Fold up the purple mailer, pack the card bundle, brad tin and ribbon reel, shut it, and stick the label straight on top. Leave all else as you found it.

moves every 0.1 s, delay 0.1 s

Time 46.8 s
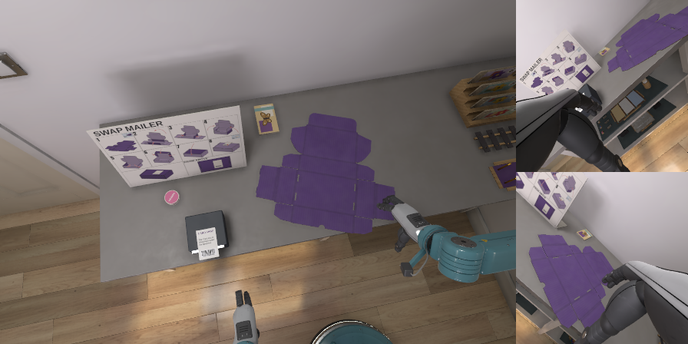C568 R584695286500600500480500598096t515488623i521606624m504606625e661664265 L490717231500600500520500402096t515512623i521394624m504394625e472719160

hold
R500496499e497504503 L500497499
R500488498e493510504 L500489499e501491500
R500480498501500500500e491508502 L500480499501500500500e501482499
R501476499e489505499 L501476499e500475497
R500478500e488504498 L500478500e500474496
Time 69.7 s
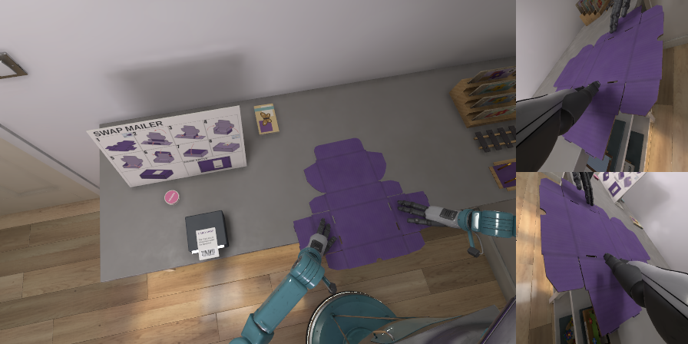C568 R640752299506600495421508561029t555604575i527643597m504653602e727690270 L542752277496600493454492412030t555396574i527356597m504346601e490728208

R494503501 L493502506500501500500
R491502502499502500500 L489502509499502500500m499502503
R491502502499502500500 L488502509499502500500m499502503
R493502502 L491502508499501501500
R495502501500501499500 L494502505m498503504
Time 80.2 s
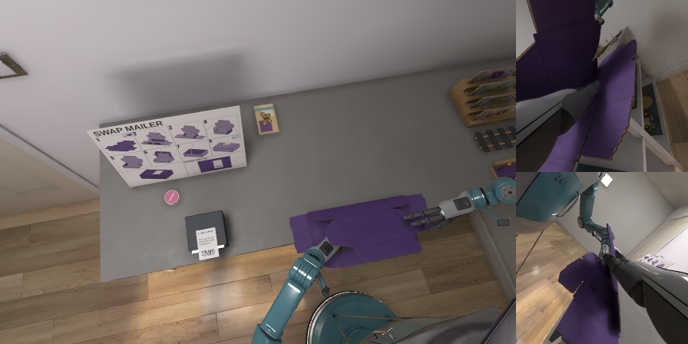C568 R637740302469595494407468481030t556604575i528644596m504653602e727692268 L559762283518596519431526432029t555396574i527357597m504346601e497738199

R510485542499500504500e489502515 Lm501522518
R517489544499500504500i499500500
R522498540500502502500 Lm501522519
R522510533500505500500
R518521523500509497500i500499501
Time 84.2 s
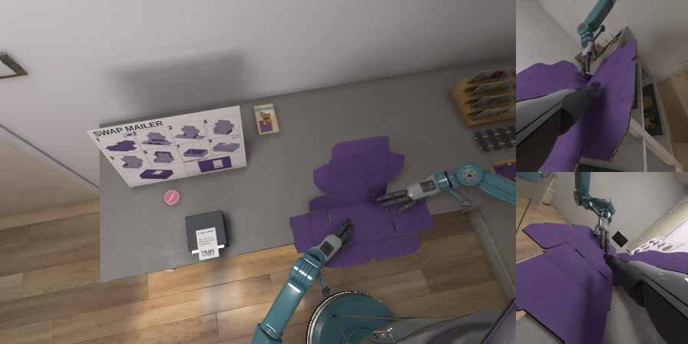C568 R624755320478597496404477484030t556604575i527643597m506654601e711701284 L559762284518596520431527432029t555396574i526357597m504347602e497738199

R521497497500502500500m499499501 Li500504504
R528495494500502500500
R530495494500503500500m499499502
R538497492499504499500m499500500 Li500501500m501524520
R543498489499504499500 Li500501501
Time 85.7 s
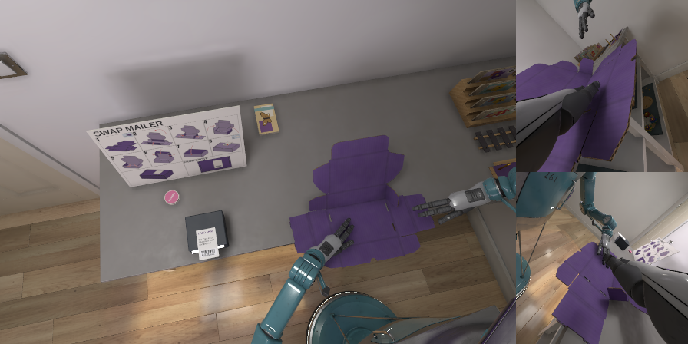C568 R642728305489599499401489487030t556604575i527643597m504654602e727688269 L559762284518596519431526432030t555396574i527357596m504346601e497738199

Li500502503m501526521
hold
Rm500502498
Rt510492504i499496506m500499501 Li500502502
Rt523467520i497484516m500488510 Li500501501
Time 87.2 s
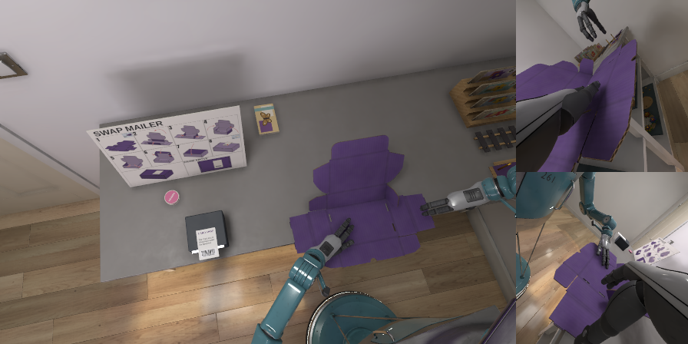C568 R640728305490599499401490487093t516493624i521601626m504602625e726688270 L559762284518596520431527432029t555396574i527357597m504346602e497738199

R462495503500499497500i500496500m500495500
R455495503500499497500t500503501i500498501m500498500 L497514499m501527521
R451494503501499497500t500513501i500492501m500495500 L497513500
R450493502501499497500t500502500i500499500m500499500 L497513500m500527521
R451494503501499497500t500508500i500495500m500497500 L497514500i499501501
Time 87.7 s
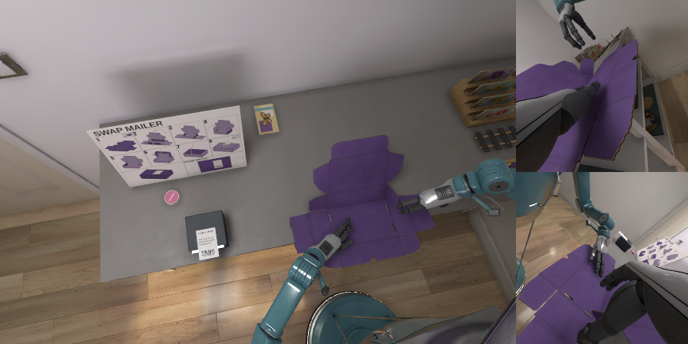C568 R618724306496600500401496484076t515503626i521593627m504596625e711690287 L559761284518596520431527433029t555396574i528357597m507347603e497738199

R454502502500499497500t500493499i500504499m500501500e458498524 L497514501m498526520
R459510501500499498500 L497514501i498500501
R468520500m500501500 L498514501m496525520
R476527499 L498514501i499500500
R485525500 Li500500499m495524519
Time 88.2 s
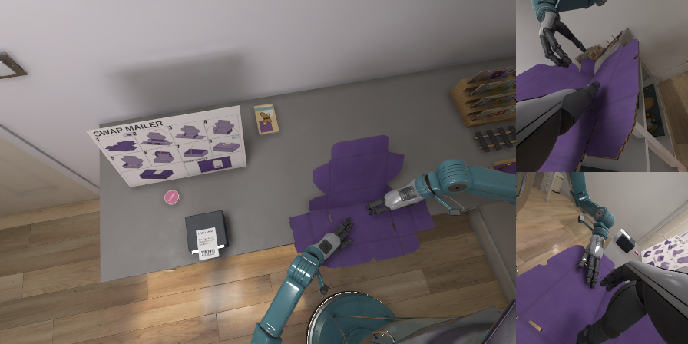C568 R598727306500600500401500483083t515498625i521596626m504597625e690691299 L559761285519596520431528433029t555396574i526357598m508348603e497738200

R491519500 Li501502502m494523519
R496516501 Li501499498
R499516501 L497515500i501498497m493522518
R500519501 Li501498496
R500522502 Li501498496m492521517
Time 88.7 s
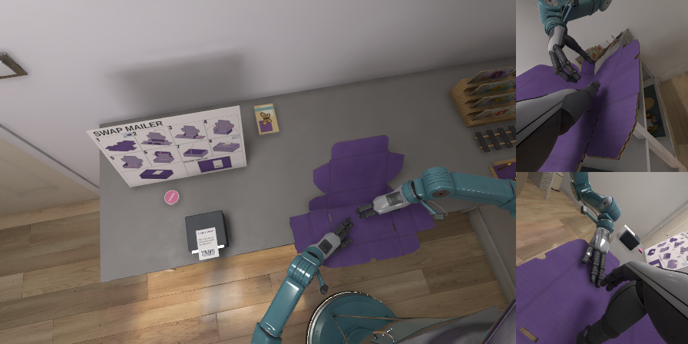C568 R594739306500600500401500483084t515498625i521596626m504597625e687697299 L559761285519596521431528434028t555396574i526358599m508349604e497738200

R500524502 Li501498496m491521517
R500523502 Li501498496m491520516
R500520501 Li501498495m490520516
R500516501500500499500e500503499 L498511500m490520516
R501513501 L497497501m490520516
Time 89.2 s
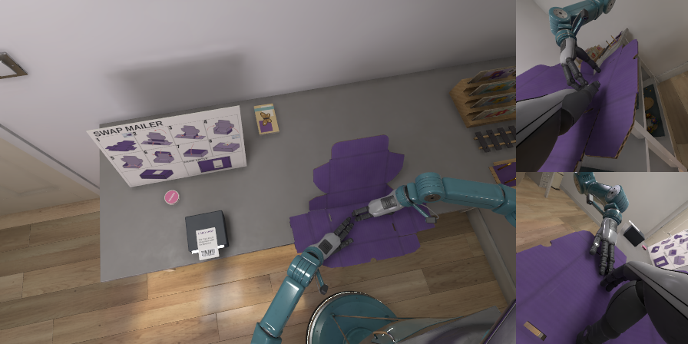C568 R594748306499600500401499483084t515497625i521596626m504596625e687702298 L559762285519596521430528434029t555396574i527356597m507348603e497737200

L496483501i500500501m491520516
L493485496494501504500i500500502
L490494488497504501500m496515510
Rt499502500m498503502 L485499477499509499500m498507505
L480500468501513497500i500501501m500504503
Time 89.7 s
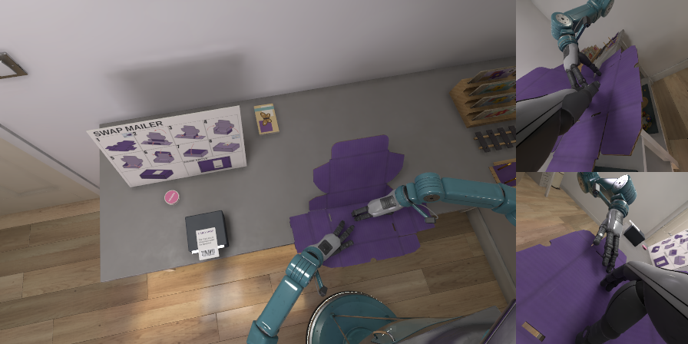C568 R593748306499600501401499483085t516496624i521596626m505595624e687701298 L556756281517597516427524436021t555396574i527356596m496365617e494734202

Rt499503500i501500500 L478501462502514495500m502500500
L480501460503514494500m503497498e483473457
Rm498504502 L488506458504510493500m507489493
Rt499504501 L497512457505506492500m507487490
Ri499500500 L506520460505502491500m505489491
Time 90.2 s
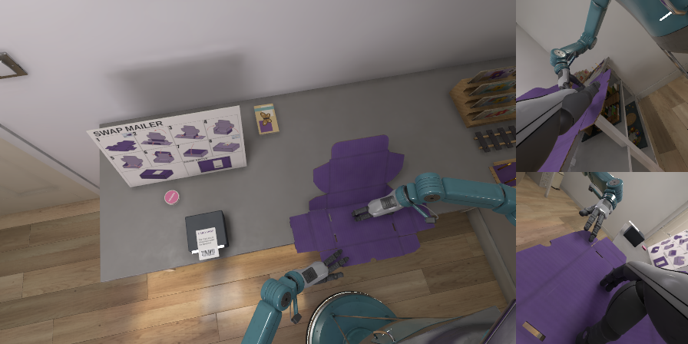C568 R593748306498600501401498483085t516496624i522596626m505595625e687701298 L547757260531593518418536455023t555396574i527357597m501359614e485721180

Rm498505502 L512527467505499490500m502492492
Rt499504501 L517533481504498491500m501493493
L519536497504499493500
Rt499504500 L521530514503500495500
Rm498506501 L521520524502500496500
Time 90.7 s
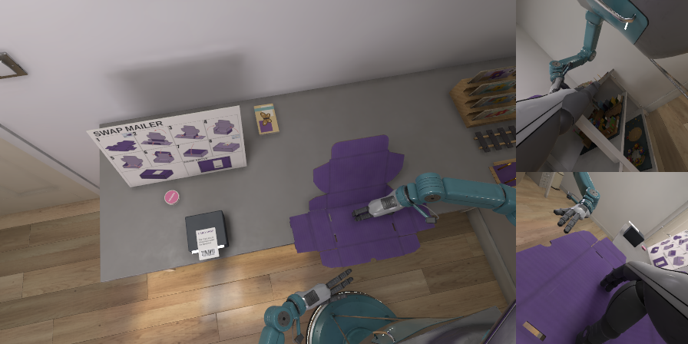C568 R593748306498600501401498483084t515496624i521596626m504595626e687702298 L555771249544586526425551458029t555396574i527357597m504347603e493725164

L516509525
Rt498505501m497506501 L511502519
L505500511
Rm497506501
hold
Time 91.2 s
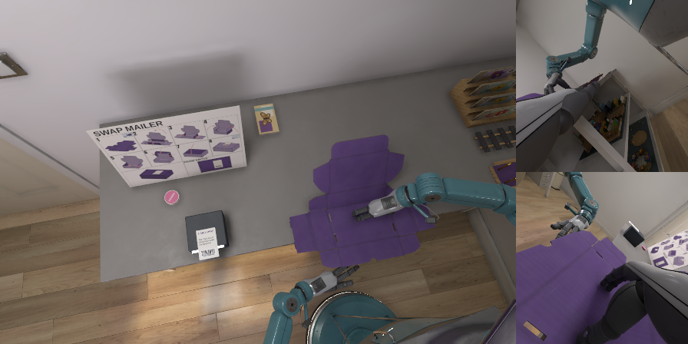C568 R593748306498600500402498483084t515497624i521596626m504596625e687701298 L563775259547584527427555459029t555396574i527357597m504347602e500736172

Rm498507501
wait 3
L499502502
hold
Rt499505501m498508501
Rm498508500
Rt499505500
Rt499505500 L499498500
L500493497
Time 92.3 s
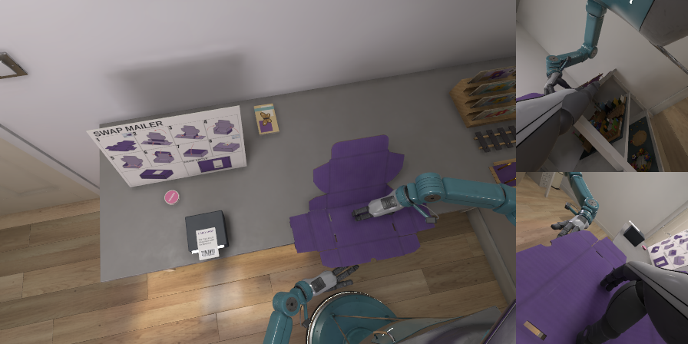C568 R594748306499600501401499483085t515497624i521596626m504597625e687701298 L562776259547584527427555459029t555396574i527357597m504347602e500736172

L499486496499500502500
Rm498506501 L498477496497500505500m500499499
L496470499495500507500
L495467503494500509500m500498497
Rm499505501 L494467508494500510500m500498497
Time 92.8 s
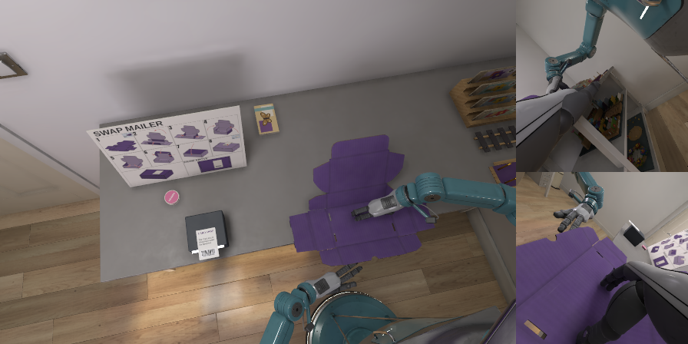C568 R593748306499600501401499483085t515497624i521596626m503598625e687701298 L561767257541588524424547456028t555396574i527357597m505348604e493730173

Rt498505501 L493468513494500509500
L493472518494500509500m499496495
L493477521494500509500m498495493
Rm500504502 L494483524496500507500m497494492
L495492526497499503500m495493490
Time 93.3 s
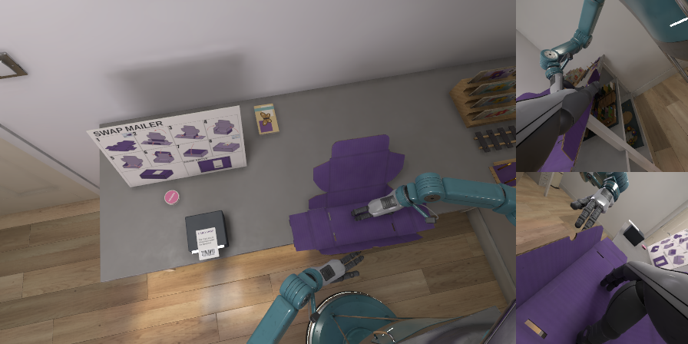C568 R593748306499600501401499484084t515498624i521596626m503598625e687701298 L557751264522597513415525453026t555396574i527357597m508352609e487726189

L495500527498499501500m495493489
Rm501503501 L495508526m494493489
L496511523m493495490
L497511518m493494491
Rt497504501 L497505509m492494490
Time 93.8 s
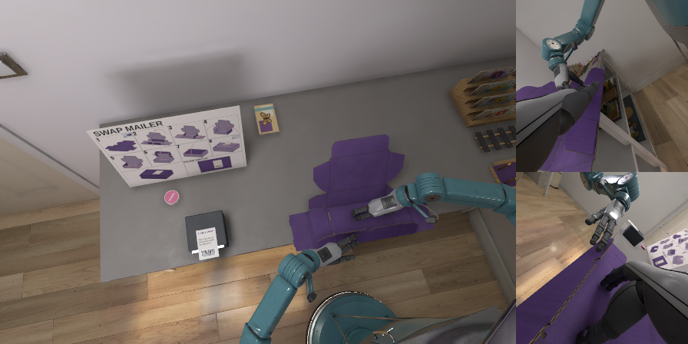C568 R593748306498600501401498484084t516498624i521596626m503598625e687701298 L555751275519598511414522454029t555396574i527357597m509347599e490729201

Rm501502501 L498494499m491499498
L492483492m492501502
Rt498502500 L481476490499501500500m493502505
Rt499505500i500497500m501499500 L470478495499502499500m500503506
Rt500510501i500493501m500497500 L462486506499503499500m504503506
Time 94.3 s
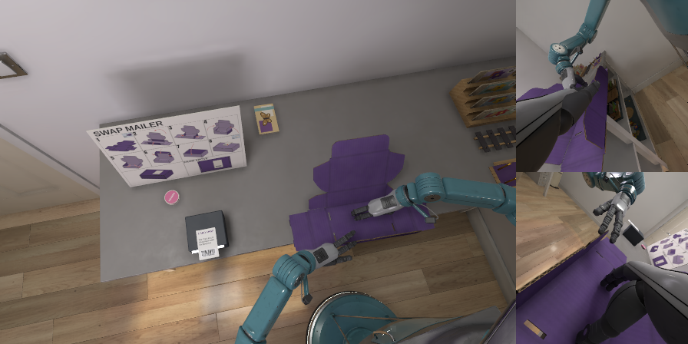C568 R593748307499600501401499484084t516498625i521596626m504597625e687701298 L549744273519597511414522454031t555396574i527357597m499343596e487725200

Rt500514501i500492501m500495500 L457497516499503500500m505502504
Rt500511501i500495501 L456504524500503500500m503502503
Rt499508501i500497501m501497501 L456507527500503500500m502501502
Rt499506501i500499500 L457507528500503500500
Rt499504501m501498501 L462507524500502501500
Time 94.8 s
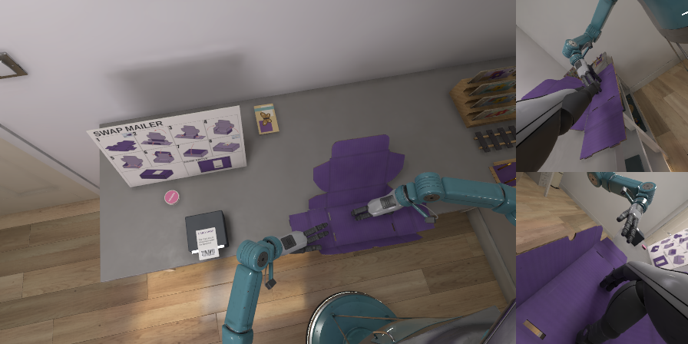C568 R593748307499600501401499484082t516498625i521593626m504597625e687701298 L527743283521597510412523459029t555396574i527357597m504346601e484721203

Rt499503500i500501499 L471506519500502501500
Rt499502500i500501500 L482504512
Rm500499501
Rt499502500i500501500 L498501502
Rt499501500 L500501501
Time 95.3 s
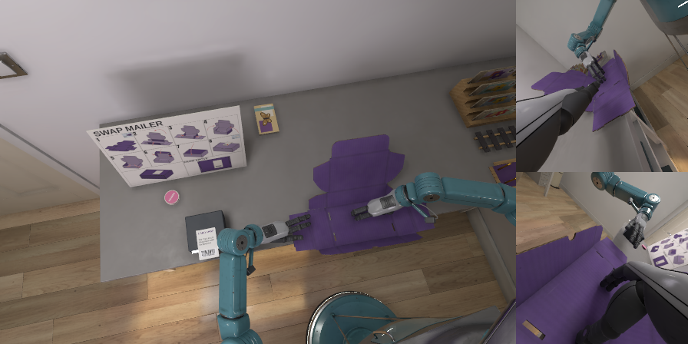C568 R593748307499600501401499484083t516498624i521594626m504596625e687701298 L516745290521597509411523462029t555396574i527357597m504346602e486720211

hold
Ri501501500
L500502503
Ri500501500 L498508513499499500500
L496514524499498500500
L495520534500498500500
L495524540500497500500
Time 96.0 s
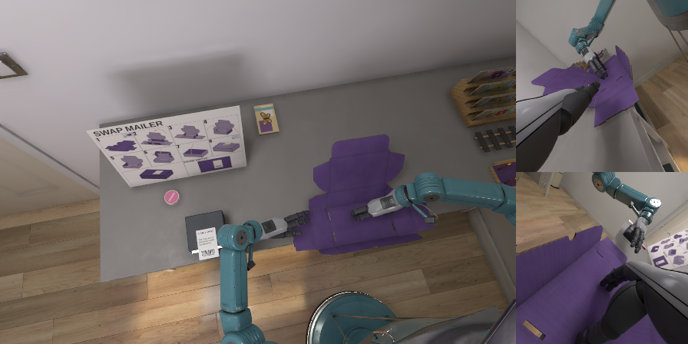C568 R593748306499600501401499483083t516498624i521595626m504596625e687701298 L515748295521597509411522460029t555396574i527357597m504346602e488721216

L495522537500497500500
Rt499501500 L498518532
L511514528501504501500
L524510524501510501500
L526506504500508501500
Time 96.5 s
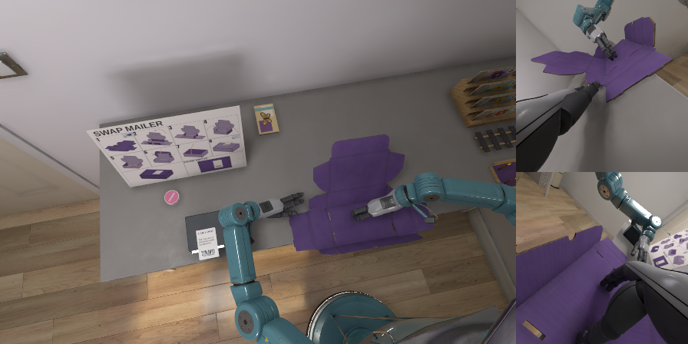C568 R593748306499600501401499483084t516497624i521596626m504596625e687701298 L515758313521597509412523459029t555396574i527357597m504346602e497720234

L519502483
L513496472500503500500
L512490472500505499500
L515488481500507499500
L519488491500509500500i501499499
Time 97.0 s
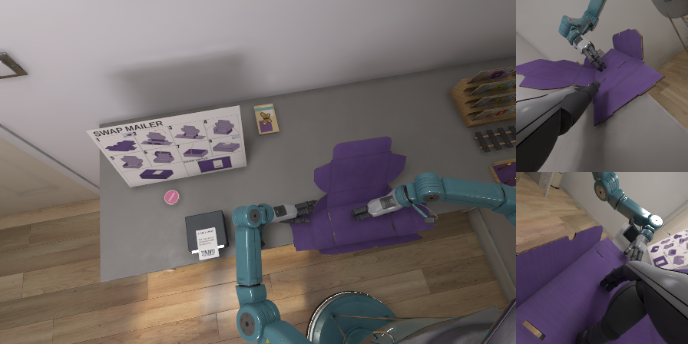C568 R593748306499600501401499483084t516497624i521596626m504596625e687701298 L526757306521597507408522469029t555396574i526357597m504346602e497724228

L522491500500510500500
L523494505499509499500
L523499509499507499500
L523503512500505500500
L519506513m500499498
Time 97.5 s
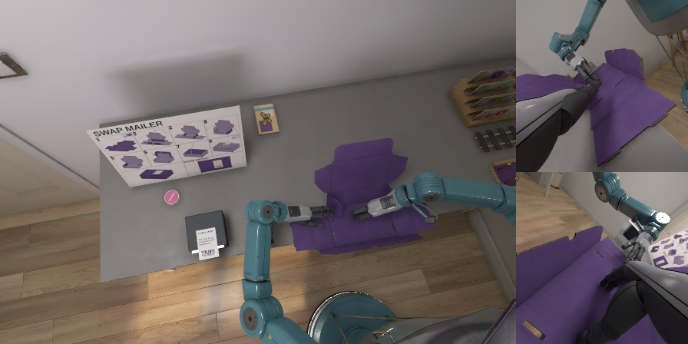C568 R593748306499600501401499483084t516497624i521596626m504596625e687701298 L537752304523597504404523483029t555396574i527356597m504347603e500724233

L513507512
L507507509
L502505506
L492500498500499500500
L481496490500498500500m499499500
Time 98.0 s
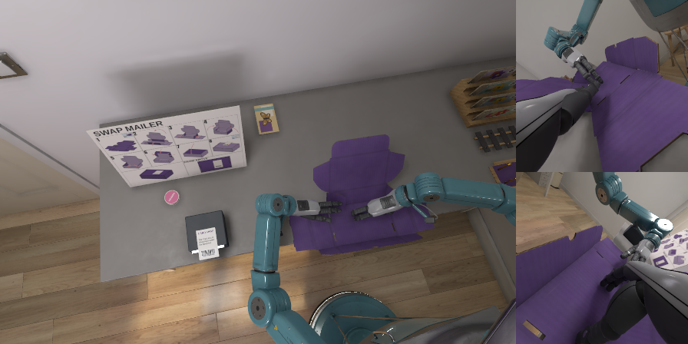C568 R593748306499600501401499483084t516497624i521596626m504596625e687701298 L543755309522597504404523485030t555396574i527356597m505346601e505724238

L475494486e482496483
L474494485499498500500m499501502
L468496480499496500500m500501501
L462500475500495500500m500501501
L468503471500496500500m500501500
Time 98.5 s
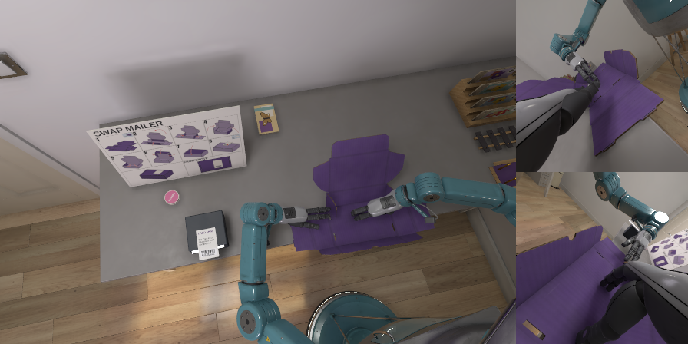C568 R593748307499600501401499483084t516497624i521596626m504596625e687701298 L530752301522597505404523481030t555396574i527356597m504346602e496723229

L479505470499497500500
L485507470499497500500
L486507470500496500500
L491506470500497500500
L496505471499497500500
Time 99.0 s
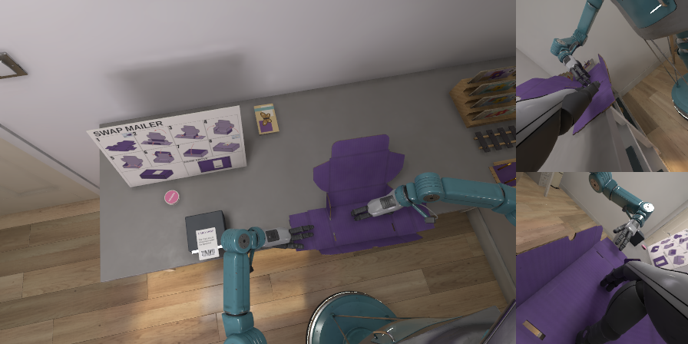C568 R593748306499600501401499483084t516497624i521596626m504596625e687701298 L518754285522597507406523474029t555396574i527356597m504347602e488723210

L499505472499497500500
L499506472499497500500
L503506473500497500500
L507506474500497500500e494487468
L509506474e494485470
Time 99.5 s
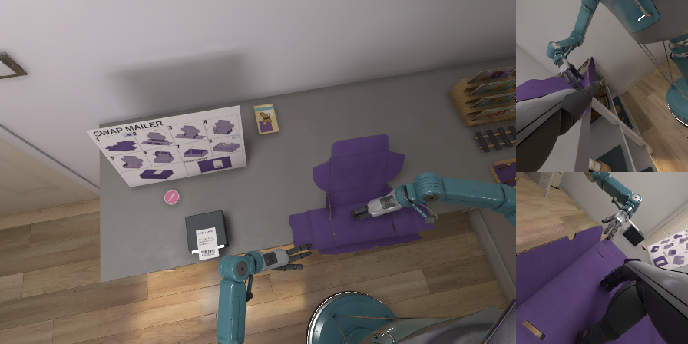C568 R593748306499600501401499483084t516497624i521596626m504596625e687701298 L517757269521598508408522469029t555396574i527356597m504347602e483720191

L511505477500498499500
L525504489
L536501502
L529497513499500500500
L514493519
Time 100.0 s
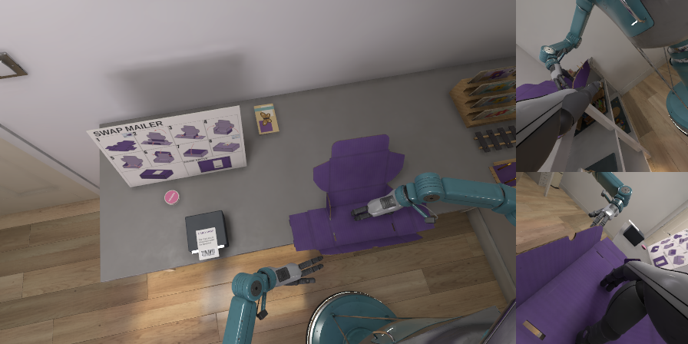C568 R593748306499600501401499483084t516497624i521596626m503596625e687701298 L528759261521597508409523466029t555396574i527356597m504347602e482717182

L503491525500503500500
L498489529500506500500m500501501
L503488532500507500500
L511489532500508500500m498500501
L520493527500508500500m497499500
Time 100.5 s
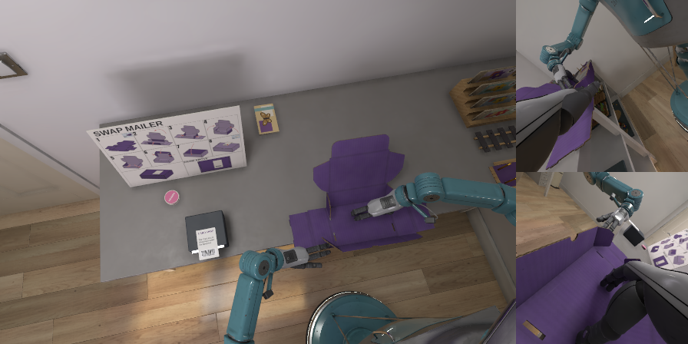C568 R593748306499600501401499483084t516497624i521596626m503596625e687701298 L532754273521598506406522473028t555396574i527356597m506349604e486724199

L525497520500508500500m497498498
L525501511500506500500m498497497
L521503504500504500500m499497496
L516504499m500499498
L511504497m501500500
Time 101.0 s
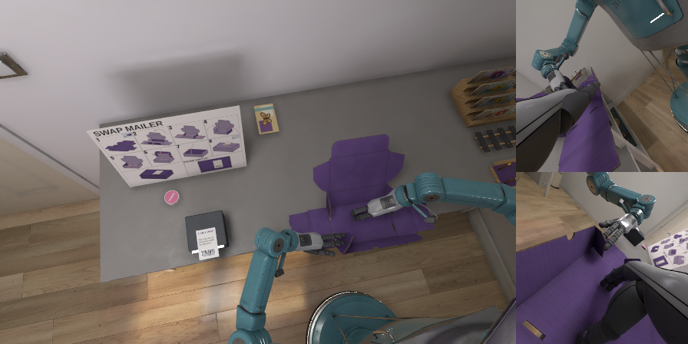C568 R593748306499600501401499483084t516497624i521596626m504596625e687701298 L542752282522598504404522484030t555396574i527356597m503346602e492728214

L507504496
L501502498
L482499500500498500500
L462496500500496499500i500501501
L454500492500492497500
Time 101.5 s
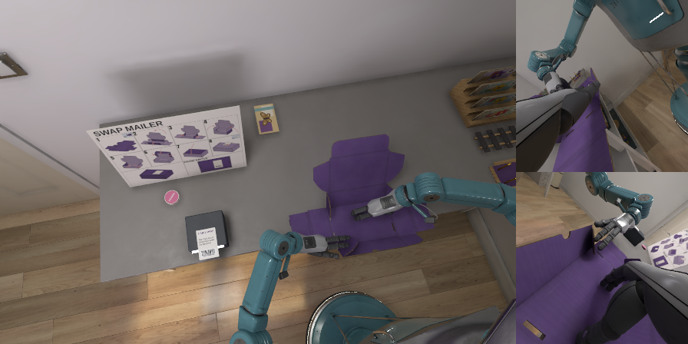C568 R593748307499600501401499483084t516497624i521596626m504596625e687701298 L544753280522597504404522484030t555396574i526356596m504346602e491728212

L457505482501488495500
L463512472502485493500
L468516466503485492500i500500499e490484437
L476517464503486493500e492477440
L483517465503487494500e497476447
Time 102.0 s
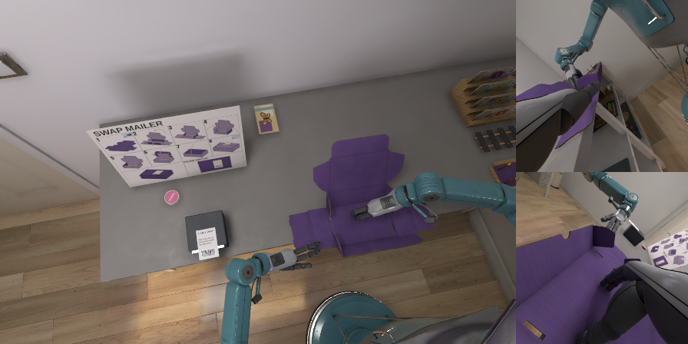C568 R593748306499600501401499483084t516497624i521596626m504596625e687701298 L522756269531594513413533464029t555396574i526357597m504346602e484722188

L489519470503489494500i500499500
L495524481503491494500i500500501
L500528490502493495500i500500501
L502530494502493496500
L502525502502493496500
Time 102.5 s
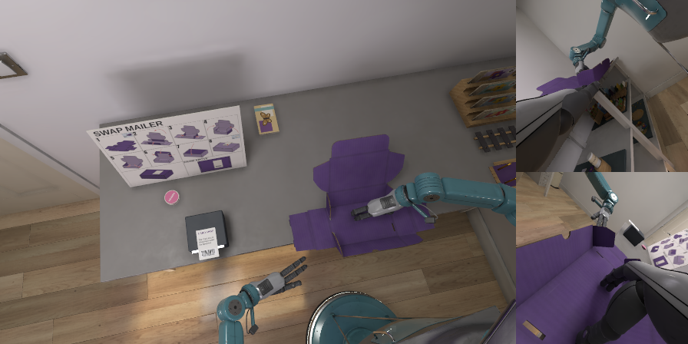C568 R593748306499600501401499483084t516497624i521596626m503596625e687701298 L517767257537589525425545451029t555396574i527357597m504346602e487719168

L501516520503494496500
L501507530502496497500
L501502520501499498500
hold
L500500500500500500500
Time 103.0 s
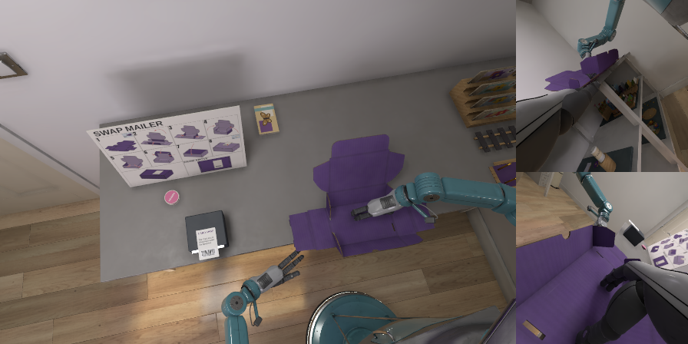C568 R593748307499600501401499483084t516497624i521596626m504596625e687701298 L518774265541586532433552447030t555396574i527357597m504346602e493729172

hold
L500499502
L500495504
L501490505501500499500
L502484504503500497500e497496500
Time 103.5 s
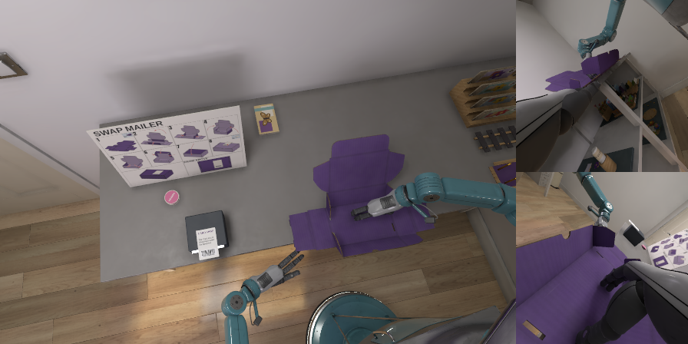C568 R593748306499600501401499483084t516497624i521596626m504596625e687701298 L518773265541586532433552447030t555396574i527357597m504346602e492728172

L503477504502502497500
L503468505499505501500m500499499
L505460506496507505500
L509455508494508508500m500500499
L513455509493508510500m500501500
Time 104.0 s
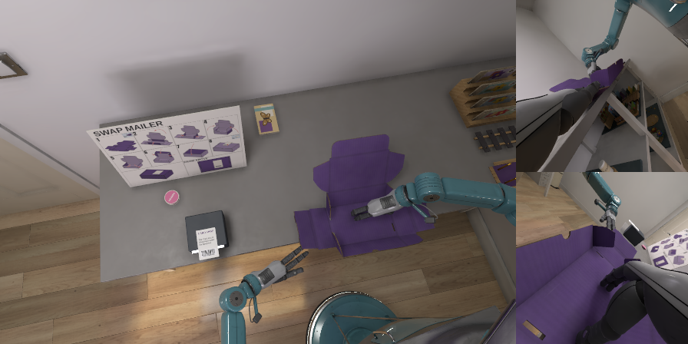C568 R593748306499600501401499483084t516497624i521596626m504596625e687701298 L520758267542586529429551451029t555396574i527357597m504347603e487722174

L518458510492508512500m500499498
L523462509492507512500
L529468509494505511500m500496496
L532476508496503508500
L529486507497501504500
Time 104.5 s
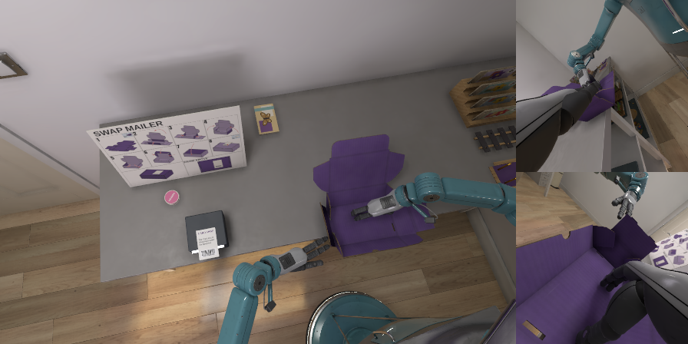C568 R593748306499600501401499483084t516497624i521596626m504596625e687701298 L530737270524596513414527456029t555396574i527357597m504348603e479711190

L518494505499500501500
L499500501
L481501498501500497500
L467498496502500495500m501500499
L464495495503499495500
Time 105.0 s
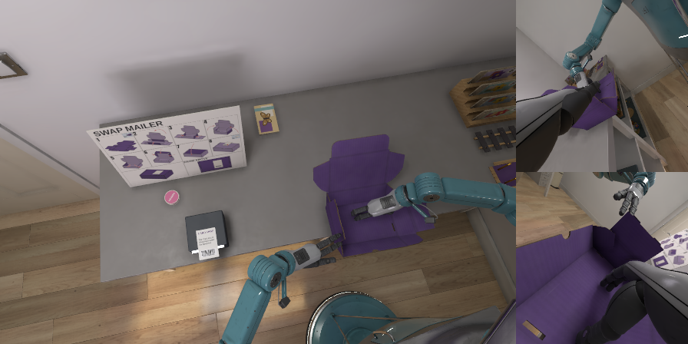C568 R593748306499600501401499483084t516497624i521596626m504596625e687701298 L534733271522597511413524456030t555396574i527357597m504346601e479712194

L471493496503499495500m501500500
L482494498502499497500
L492497500500499499500m500501501
Lm499501501
L500501501
